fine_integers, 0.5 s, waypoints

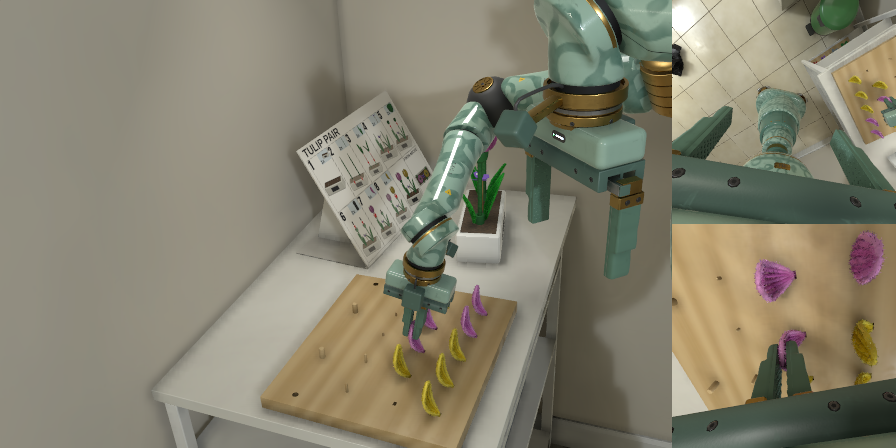R 440 -363 69, 14 -13 -98, -70 69 -19, 7. L 446 64 471, 0 0 -100, 0 -100 0, 110. Base. Camera 826 552 817, -25 -85 -47, -94 33 -10
43988,-36305,6885,-11886,28132,-2631,747,44571,6398,47081,-31416,-20,20,11000,0,0,0

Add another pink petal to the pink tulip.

42330,-37956,14084,-13080,27485,-2579,464,44575,6400,47081,-31417,-20,19,11000,-1,0,0
